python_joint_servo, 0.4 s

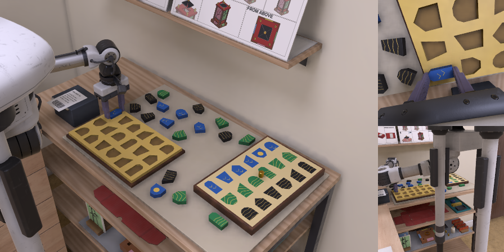R joints -69 81 90 103 -81 -92 -112, 719 145 844, 0 0 -100, -98 21 0, 51. Torso joints 640. Base. Camera -192 -720 1722, 68 42 -61, 53 -85 1
arm.servo_j([-1.200, 1.409, 1.576, 1.800, -1.412, -1.603, -1.954])
arm.gripper.move(0.051)
torso.move(0.640)
base.move(0.000, 0.000, 0.000)

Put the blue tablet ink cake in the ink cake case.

arm.servo_j([-1.201, 1.406, 1.578, 1.800, -1.407, -1.601, -1.962])
arm.gripper.move(0.066)
